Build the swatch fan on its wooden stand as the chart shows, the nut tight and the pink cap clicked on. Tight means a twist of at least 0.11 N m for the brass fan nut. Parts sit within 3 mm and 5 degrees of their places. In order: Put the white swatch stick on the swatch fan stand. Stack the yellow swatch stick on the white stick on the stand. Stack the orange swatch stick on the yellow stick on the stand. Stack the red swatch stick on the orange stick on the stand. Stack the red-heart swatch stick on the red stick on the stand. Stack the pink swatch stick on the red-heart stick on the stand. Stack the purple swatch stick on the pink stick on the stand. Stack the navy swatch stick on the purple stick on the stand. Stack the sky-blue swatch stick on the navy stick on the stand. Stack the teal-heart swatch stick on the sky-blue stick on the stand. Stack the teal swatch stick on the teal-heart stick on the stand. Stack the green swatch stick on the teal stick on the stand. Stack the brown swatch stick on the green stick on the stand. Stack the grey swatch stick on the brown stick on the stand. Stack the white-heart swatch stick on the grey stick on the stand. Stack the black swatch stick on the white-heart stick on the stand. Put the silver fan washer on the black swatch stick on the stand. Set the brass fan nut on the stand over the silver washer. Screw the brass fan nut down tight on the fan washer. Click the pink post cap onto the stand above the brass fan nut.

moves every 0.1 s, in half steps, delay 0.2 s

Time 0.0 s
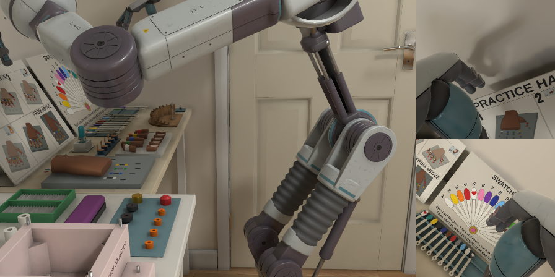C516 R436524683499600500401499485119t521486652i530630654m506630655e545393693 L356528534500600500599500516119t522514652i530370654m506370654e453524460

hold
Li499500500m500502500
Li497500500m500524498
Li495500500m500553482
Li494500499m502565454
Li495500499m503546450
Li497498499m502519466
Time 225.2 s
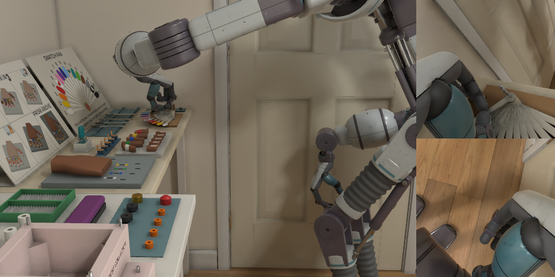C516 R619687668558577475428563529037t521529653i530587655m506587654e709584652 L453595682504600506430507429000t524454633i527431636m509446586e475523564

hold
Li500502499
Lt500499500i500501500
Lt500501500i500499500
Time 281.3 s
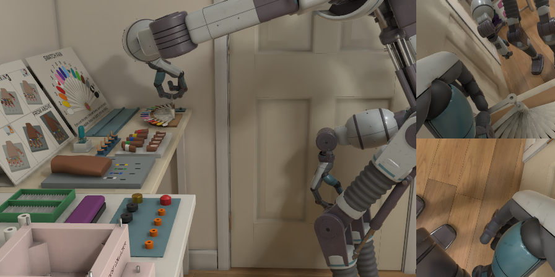C516 R619687668558577475428563529037t521529653i530587655m506587654e709584652 L462585686502600506400502492000t524454633i527431636m509445586e473518584

hold
L500500500
L497500501
L497502501
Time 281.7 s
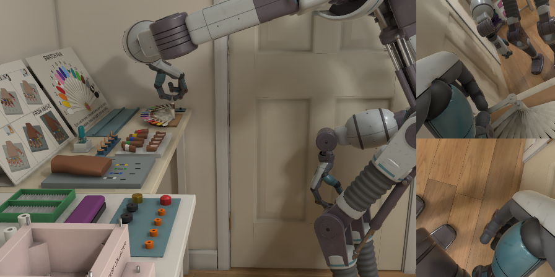C516 R619687668558577475428563529037t521529653i530587655m506587654e709584652 L462586687502600506400502492000t524454633i527431636m509445586e474519584

L497502501
L499502497
hold
L503502499
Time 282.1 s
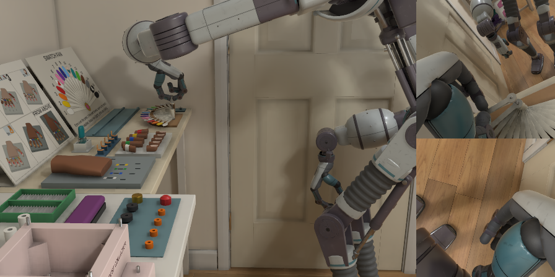C516 R619687668558577475428563529037t521529653i530587655m506587654e709584652 L461587687502600506400502492000t524454633i527431636m509445586e474519584

hold
L502504501
L499504502
hold
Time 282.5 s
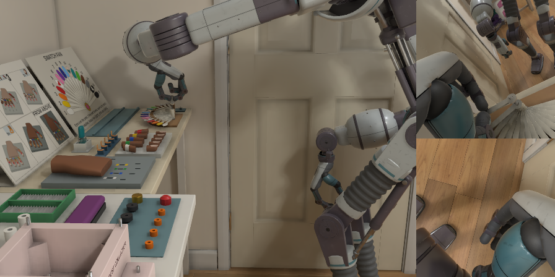C516 R619687668558577475428563529037t521529653i530587655m506587654e709584652 L462587687502600506400502492000t524454633i527431635m509445586e474519584

hold
hold
L498506499498502496500
L499510497498502492500
L500520500500500493500
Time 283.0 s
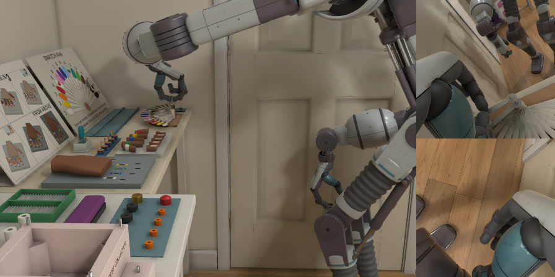C516 R619687668558577475428563529037t521529653i530587655m506587654e709584652 L462587687502600506400502492000t524454633i527431635m509445586e474519584

L500524500501500496500
L500520500499500497500
L500508500
hold
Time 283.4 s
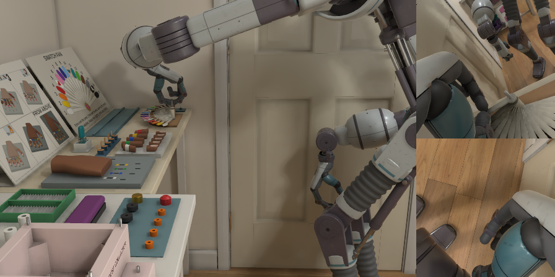C516 R619687668558577475428563529037t521529653i530587655m506587654e709584652 L462592686507600505401507493000t524454633i527431635m509445586e475522587

hold
Lt500499500m500500499
Li500501500m500500499
Lt500501500i500499500m500500501
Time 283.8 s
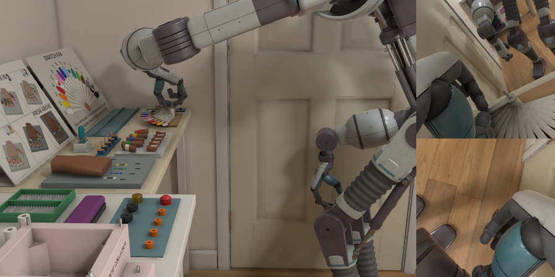C516 R619687668558577475428563529037t521529653i530587655m506587654e709584652 L462592686507600505401507493000t524454633i527431635m509445586e475522587

Lm500500501
Lt500502500i500498500
Lt500502500
Lt500504500i499497500
